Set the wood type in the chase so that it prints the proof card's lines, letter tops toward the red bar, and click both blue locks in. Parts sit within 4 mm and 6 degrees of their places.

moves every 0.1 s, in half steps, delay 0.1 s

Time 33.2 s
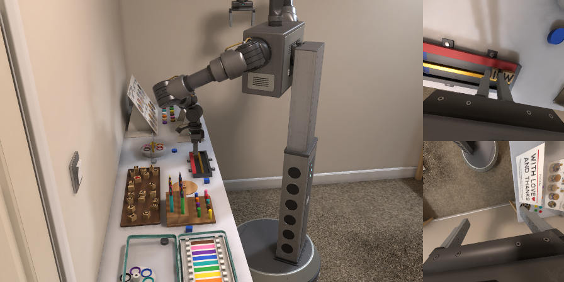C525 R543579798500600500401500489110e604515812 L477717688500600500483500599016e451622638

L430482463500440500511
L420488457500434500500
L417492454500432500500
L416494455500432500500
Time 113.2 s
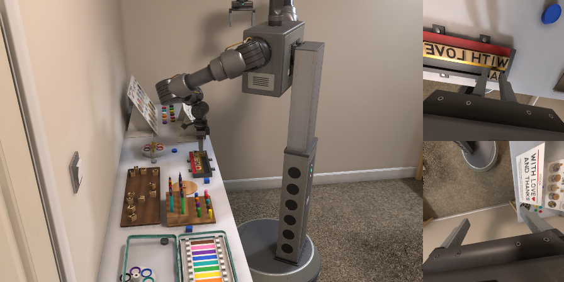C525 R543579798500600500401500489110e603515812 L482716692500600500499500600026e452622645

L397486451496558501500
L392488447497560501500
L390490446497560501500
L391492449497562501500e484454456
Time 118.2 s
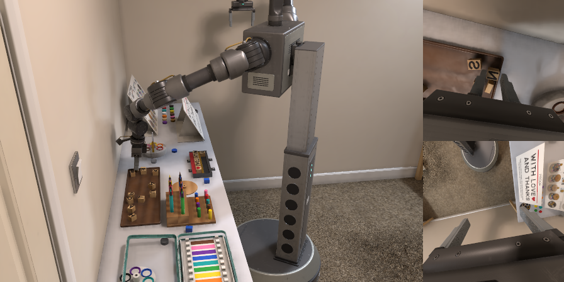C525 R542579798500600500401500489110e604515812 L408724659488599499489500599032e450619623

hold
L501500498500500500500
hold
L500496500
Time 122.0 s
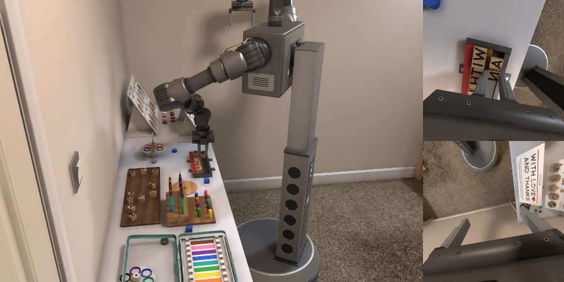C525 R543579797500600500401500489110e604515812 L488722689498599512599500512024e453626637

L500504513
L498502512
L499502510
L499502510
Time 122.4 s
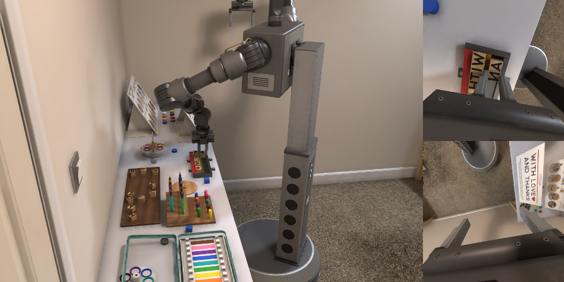C525 R543579798500600500401500489110e604515812 L488722691498599512599500512024e453627639

L499504510
L500502506
hold
hold
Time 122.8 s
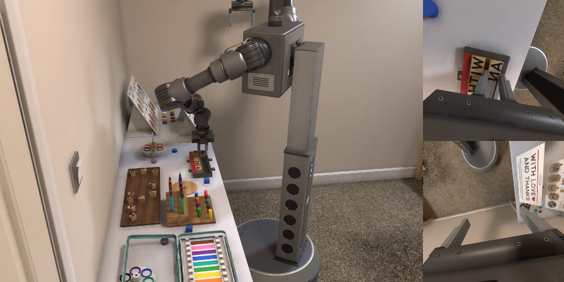C525 R543579798500600500401500489110e604515812 L488723693498599512599500512024e454627640

hold
L500500500500500500510
L500500500500500500504
hold
hold
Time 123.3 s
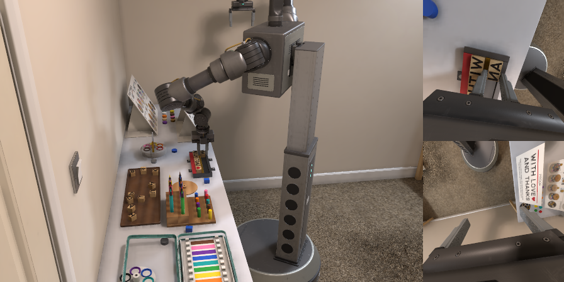C525 R543579798500600500401500489110e604515812 L488723693499599512599500512033e454627640

hold
L500498500
L501490498
L498476495
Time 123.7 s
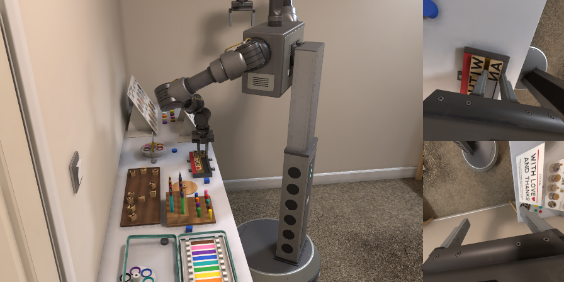C525 R542579798500600500401500489110e604515812 L488722693498599512599500512028e453627640

L491462488500498500500
L473462463500496500500
L448476431499492502500
L432488406499490502500e487462387
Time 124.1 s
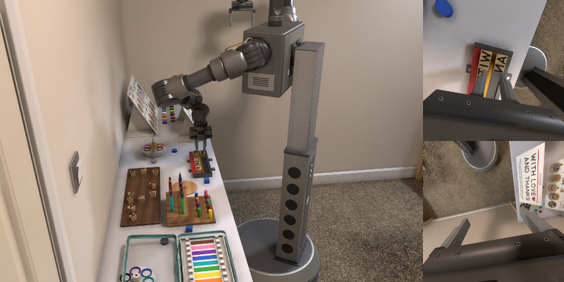C525 R543579798500600500401500489110e604515812 L482715685497599512599501515028e450621631

L424490397501488503500e495460375
L423490394501488503500e506460370
L425492395499488502500e514462376
L422492396499488502500e523462387
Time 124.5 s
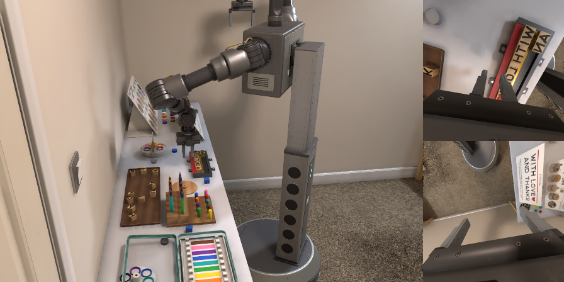C525 R542579797500600500401500489110e604515812 L466713663495599512597502523028e450613605

L423494394499488504500e528464396
L424496397499490504500e531466407
L422498396499490502500e533468418
L423500394499488502500
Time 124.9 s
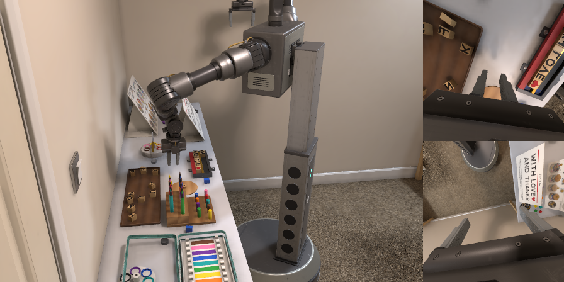C525 R543579798500600500401500489110e604515812 L450712642492599510595504531028e457605585

L421502394499488504500
L425506395499488504500
L423506394499488502500
L422508396499488502500
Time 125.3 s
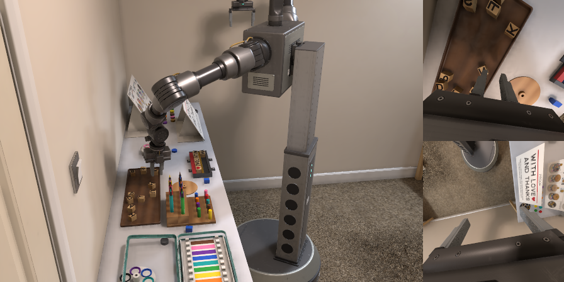C525 R543579798500600500401500489110e604515812 L433713619490599509592506539028e463602574

L422508396499488504500
L425510399499488504500
L430510403499490504500e497504503
L443514422499492504500
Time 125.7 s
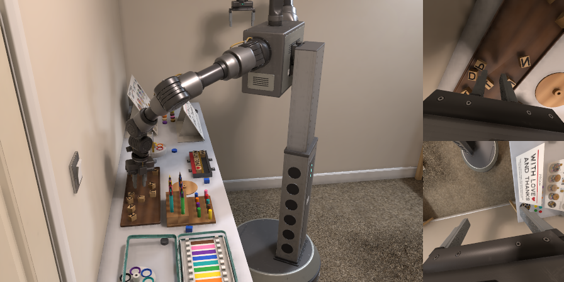C525 R543579797500600500401500489110e604515812 L418716598488599508588508546028e464602572

L461520448497494501500
L481520474
hold
L498502499
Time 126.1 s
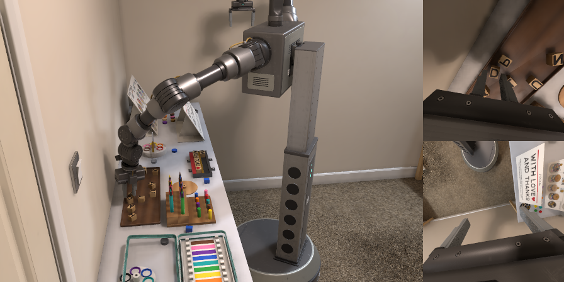C525 R542579798500600500401500489110e604515812 L412719591487599506587508549028e463605575

hold
hold
hold
L500502500
L501512503
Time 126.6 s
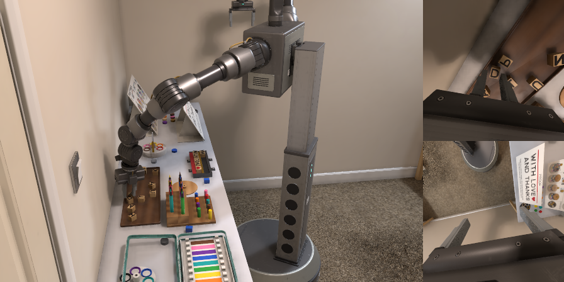C525 R543579798500600500401500489110e604515812 L412719591487599506587508549028e463605575

L502522505500498500500
L503526503
L501524503
L500516500
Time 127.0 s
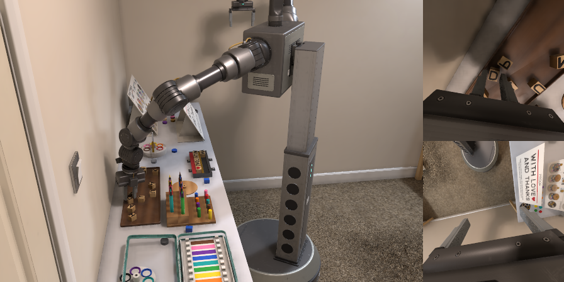C525 R543579798500600500401500489110e604515812 L412723592487599506587508549028e462608577

L500506500502500501472
hold
L500500500
hold
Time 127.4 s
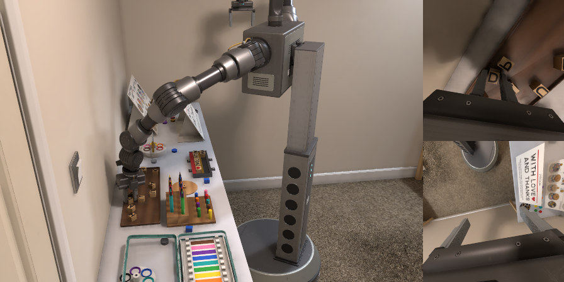C525 R542579798500600500401500489110e604515812 L412725592487599507587508550021e462609578

hold
hold
L500496500
L500474500
L505452504500502500500
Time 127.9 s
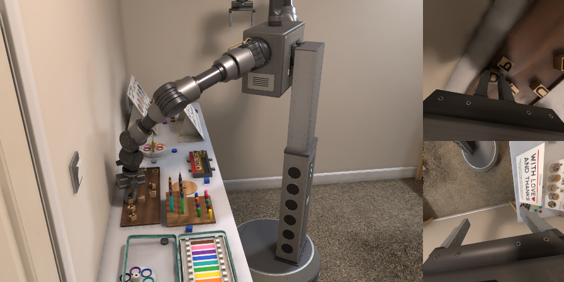C525 R542579798500600500401500489110e604515812 L412724592487599507587508549020e463608577

L524444530500516500500
L547452559501534498500
L567466585501550498500
L580480598499560496500
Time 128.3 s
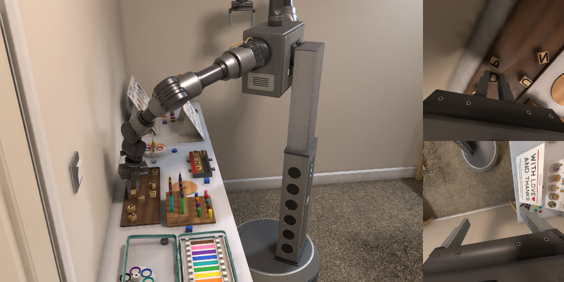C525 R543579797500600500401500489110e603515812 L419714600488599509593508535020e465600571

L586490605499562496500e486492514
L583492606501562496500e481496523
L584492604501564496500e476500532
L586494605499564496500e469506544
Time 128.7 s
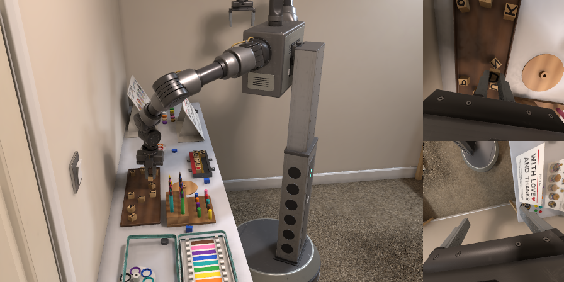C525 R542579798500600500401500489110e603515812 L436711621495599513599506491020e462599575

L586496605499562497500e462508559
L585498602499562497500e460514571
L584500604499562496500
L583504601498562495500
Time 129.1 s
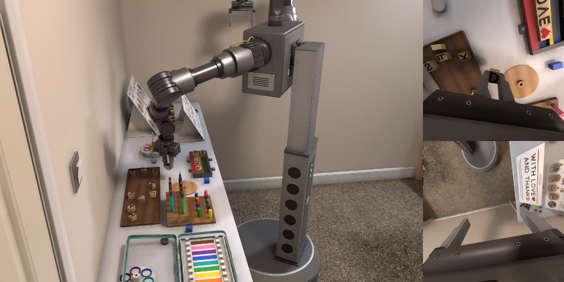C525 R543579798500600500401500489110e603515812 L454711643502599512585505447020e454602589

L583506601499562497500
L585508602499562497500
L584510600498560499500
L582510599496560499500e483524649
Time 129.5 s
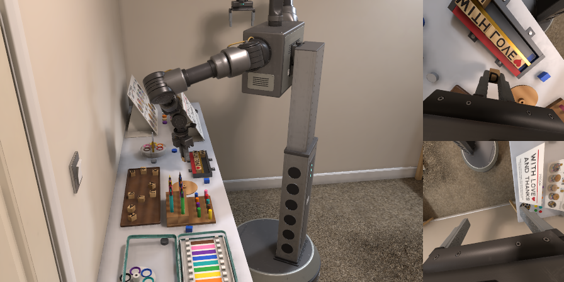C525 R542579797500600500401500489110e603515812 L472712664509599508553502415020e447608614

L579510596496558499500e494522649
L569512586498554499500e507522636
L548526557498536499500
L523536525500516500500
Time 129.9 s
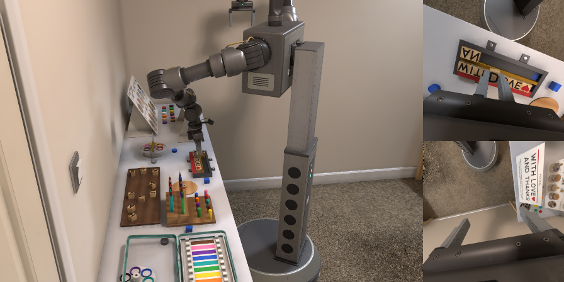C525 R543579798500600500401500489110e603515812 L487715683512599502516500401020e448613641

L505528504
L501514498
L498502499
L500500500500500500500
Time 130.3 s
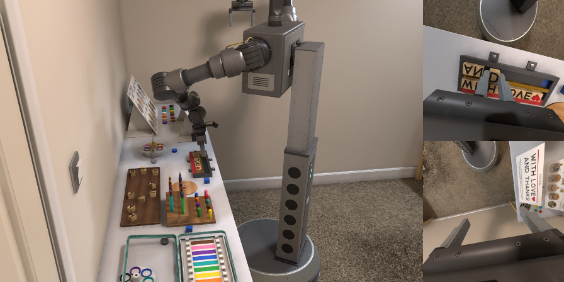C525 R542579797500600500401500489110e604515812 L489720684512599502513500401020e449616642

hold
hold
hold
hold
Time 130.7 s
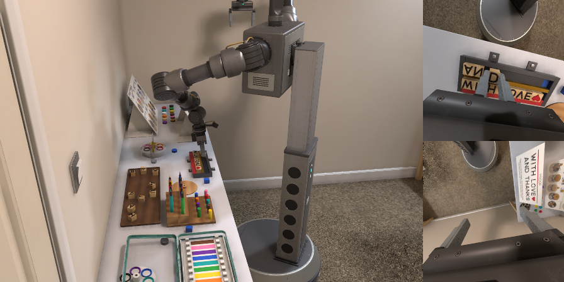C525 R543579798500600500401500489110e604515812 L489720685512599502512500401020e449616642

hold
hold
L497502501
L497506501
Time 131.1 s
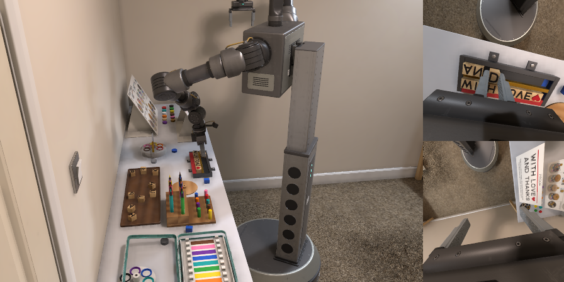C525 R543579798500600500401500489110e604515812 L489720684512599502512500401020e449616642

L497508501
L498510499
L501512498
L503512499
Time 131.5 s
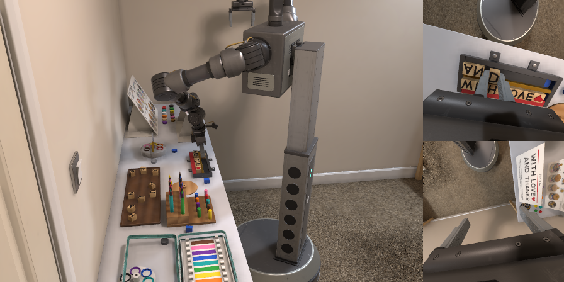C525 R543579798500600500401500489110e604515812 L488721685512599502512500401020e450618642

L500514500
L499510502
hold
hold
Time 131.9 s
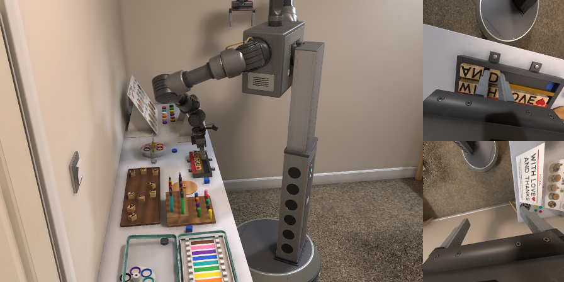C525 R542579798500600500401500489110e604515812 L488724685512599502512500401020e450619643

hold
L500500500500500500510
L500500500500500500505
hold
hold
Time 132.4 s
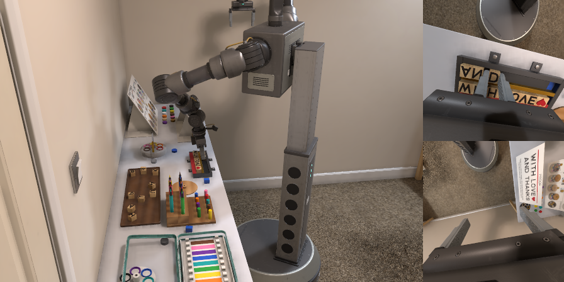C525 R543579798500600500401500489110e604515812 L488724685512599502512500401025e450619643

L501496498
L501486498
L497474497
L491462497500496500500
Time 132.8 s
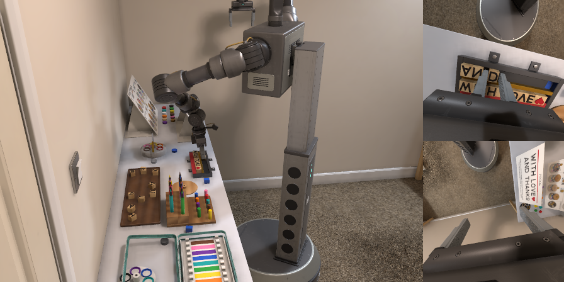C525 R543579798500600500401500489110e604515812 L488721684512599502513500401025e449617642

L472460490499484502500
L436470477499466504500
L406482465499452504508
L391488459499444504500
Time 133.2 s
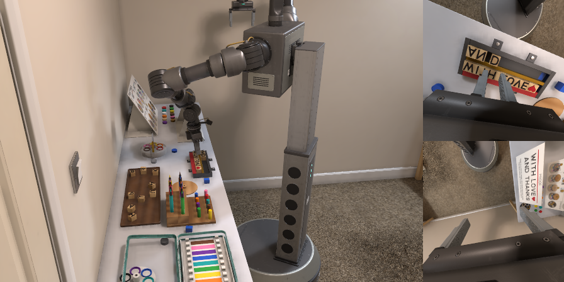C525 R543579798500600500401500489110e604515812 L476715680509600503534500406025e446611633

L389490459499440504500
L385492459496438505500
L387496460496440505500
L387500460496440505500
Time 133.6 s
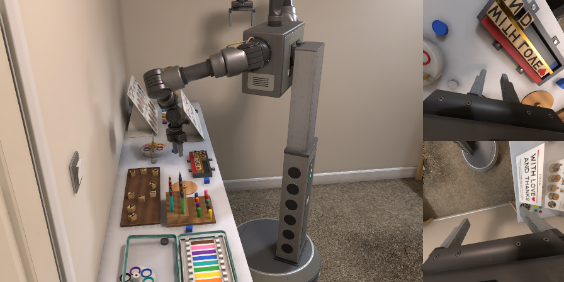C525 R543579797500600500401500489110e604515812 L452713672505600504571500429033e446607620

L388504458497440503500
L388508456495440502500
L390512457495442502500
L398512460495444502500
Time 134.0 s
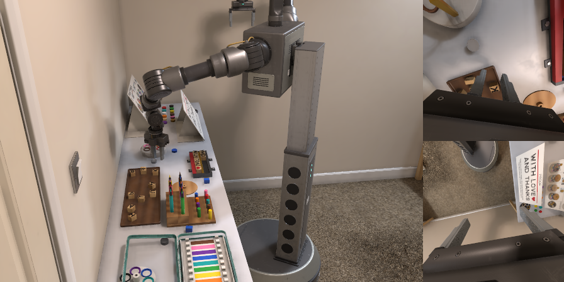C525 R542579797500600500401500489110e604515812 L429715663502600502594499466033e446607617

L414514467495454502500
L446522479497470503500
L474524491499486504500
L491516497499494502500
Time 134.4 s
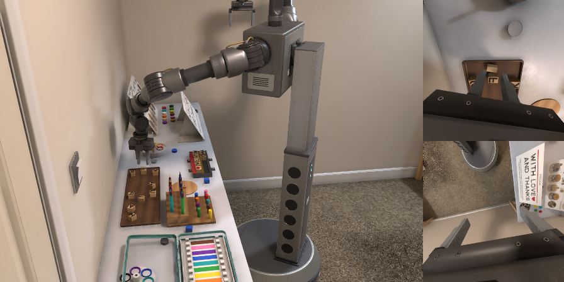C525 R542579798500600500401500489110e604515812 L416719658500600500599500490033e447611621

hold
hold
hold
L500500500
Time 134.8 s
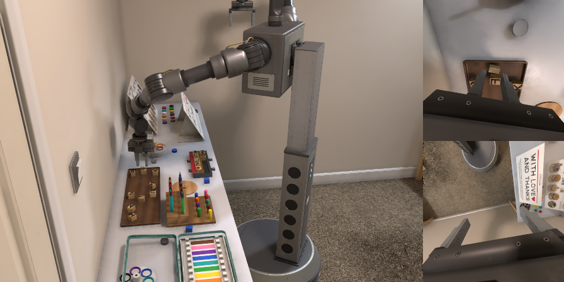C525 R543579798500600500401500489110e604515812 L416719658500600500600500490033e447611622

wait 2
L501510503500498500500
L501518503
L501520503500498500500
L500518500
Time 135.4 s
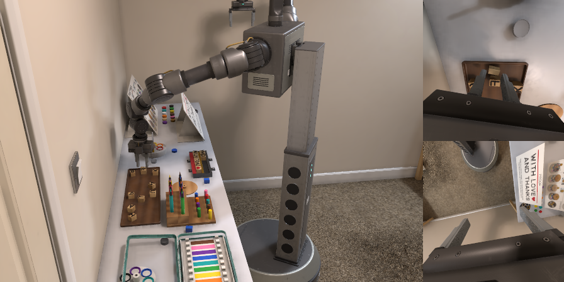C525 R543579798500600500401500489110e604515812 L416722658500600500600500491033e447613623

L500512500
L500506500500500500467
hold
hold
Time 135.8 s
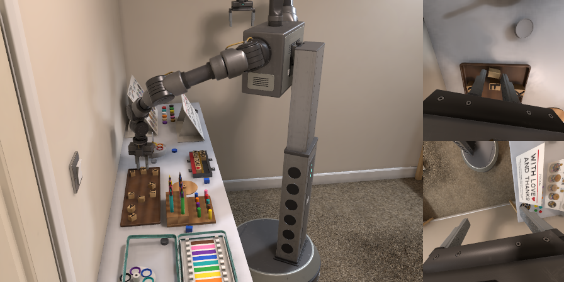C525 R542579798500600500401500489110e604515812 L416724658500600500600500492033e448615624

hold
L500496500
L500476500
L506452502
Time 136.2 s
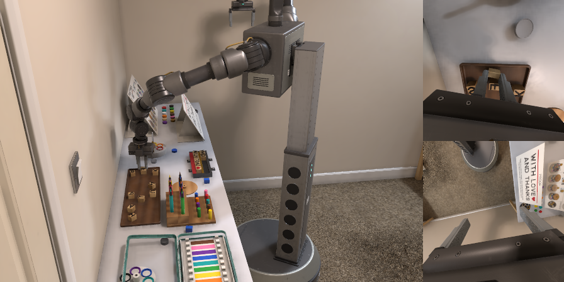C525 R542579798500600500401500489110e604515812 L416723658500600500600500492024e447613623

L535444508500496500500
L568450518500494500500e494462464
L599464525500492500500e498478470
L616478531501492498500
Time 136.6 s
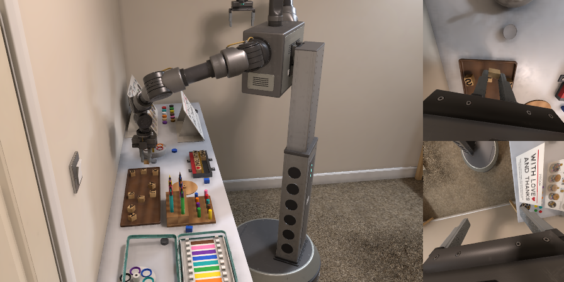C525 R542579797500600500401500489110e604515812 L425713661499600500600501495024e446606616

L624488533501490498500
L626494534499490497500
L626498534499490497500
L626504534501490498500
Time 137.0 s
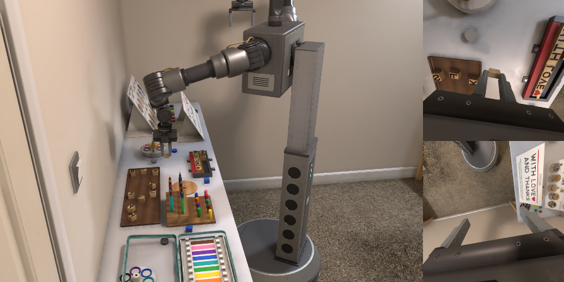C525 R543579798500600500401500489110e603515812 L451710668500600500600500502024e447610617

L626508534500490500500
L624512533500490500500
L618514531500492500500
L604516528501492498500
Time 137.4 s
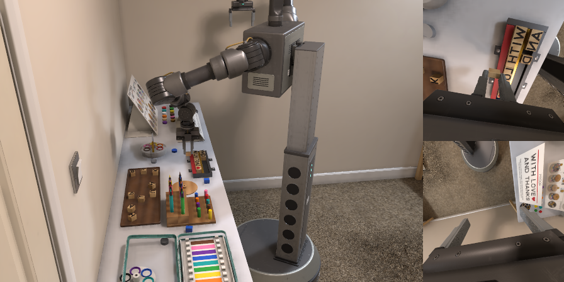C525 R543579798500600500401500489110e603515812 L477712674499600501600500509024e449619628

L569528520e517536553
L533536508498498499500e514530526
L508528501e509518505
hold
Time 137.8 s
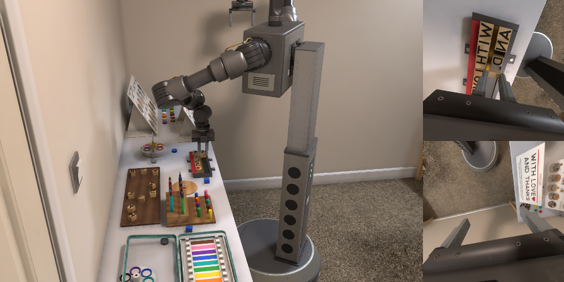C525 R543579798500600500401500489110e604515812 L489718678500600500599500512024e452625635

L500502500
hold
hold
hold
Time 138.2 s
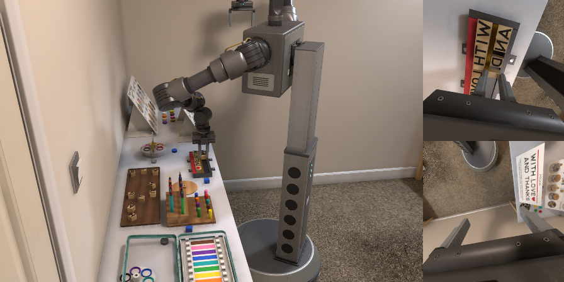C525 R543579798500600500401500489110e604515812 L489719678500600500599500512024e452625635

hold
hold
L500502500
L499504502
L501506504
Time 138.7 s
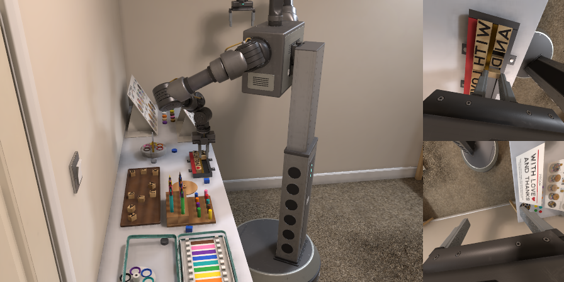C525 R543579798500600500401500489110e604515812 L489719678500600500599500512024e452626635

L501508503
L500510500
L500512500
L499508504
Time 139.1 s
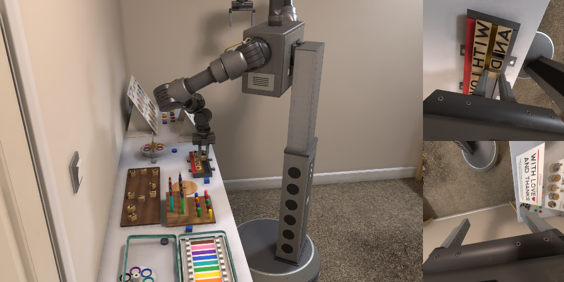C525 R543579798500600500401500489110e604515812 L489721678500600500599500512024e453627635

L499504508
L498502512
L500504513
L500504513
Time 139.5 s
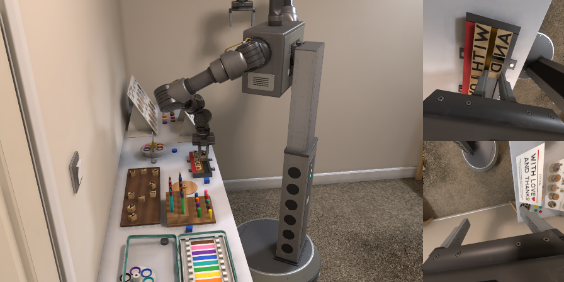C525 R543579798500600500401500489110e604515812 L489722680500600500599500512024e454628637

L498502512
L499502510
L500502506
hold
